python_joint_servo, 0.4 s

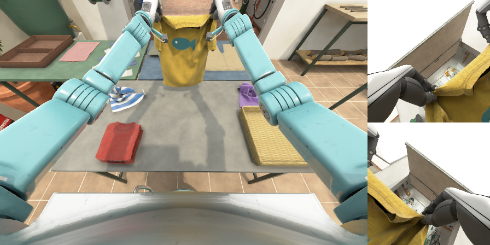R joints 71 6 -31 50 -4 -16 34, 805 -125 1256, 85 16 -50, 49 10 86, 0, tips 14 40 125, 22 49 125, 5 51 126. L joints 72 7 -41 51 -19 -20 58, 802 108 1252, 86 -13 -50, -49 8 -87, 0, tips 16 -39 125, 22 -51 126, 4 -45 124. Torso joints 389. Base. Head 0 56. Camera 114 0 1433, 56 0 -83, 0 -100 0
right.servo_j([1.235, 0.110, -0.541, 0.879, -0.063, -0.278, 0.594])
right.gripper.move(0.000)
right.move_thumb(0.014, 0.040, 0.125)
right.move_index(0.022, 0.049, 0.125)
right.move_middle(0.005, 0.051, 0.126)
left.servo_j([1.262, 0.128, -0.710, 0.892, -0.332, -0.344, 1.004])
left.gripper.move(0.000)
left.move_thumb(0.016, -0.039, 0.125)
left.move_index(0.022, -0.051, 0.126)
left.move_middle(0.004, -0.045, 0.124)
torso.move(0.389)
base.move(0.000, 0.000, 0.000)
head.move(0.001, 0.979)

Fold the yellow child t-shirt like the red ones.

right.move_thumb(0.020, 0.081, 0.103)
right.move_index(0.018, 0.023, 0.111)
right.move_middle(0.005, 0.037, 0.118)
left.move_thumb(0.020, -0.078, 0.103)
left.move_index(0.017, -0.022, 0.109)
left.move_middle(0.005, -0.034, 0.117)
head.move(0.003, 0.977)
